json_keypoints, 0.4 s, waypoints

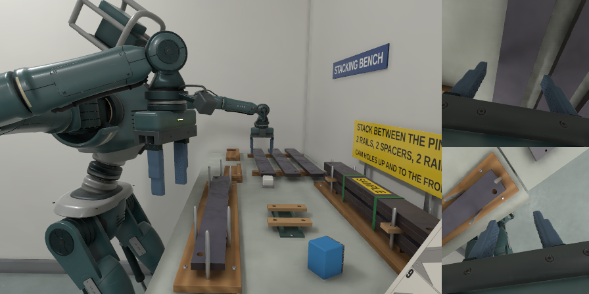R 346 -413 197, 0 0 -100, -26 -97 0, 56. L 465 592 73, -1 0 -100, 99 13 -1, 86. Base. Camera 514 -863 335, -17 97 -16, 98 17 -1
{"right": {"points": [346.1, -413.8, 317.1, 356.1, -376.8, 197.3, 336.5, -449.8, 197.0]}, "left": {"points": [465.7, 591.4, 192.6, 517.3, 598.6, 72.2, 412.4, 585.1, 72.9]}, "base": [0.0, 0.0, 0.000]}

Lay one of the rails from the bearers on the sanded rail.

{"right": {"points": [346.2, -413.7, 317.1, 356.2, -376.7, 197.3, 336.6, -449.7, 196.9]}, "left": {"points": [465.5, 592.7, 154.3, 511.3, 599.2, 34.0, 417.9, 587.1, 34.6]}, "base": [0.0, 0.2, 0.000]}
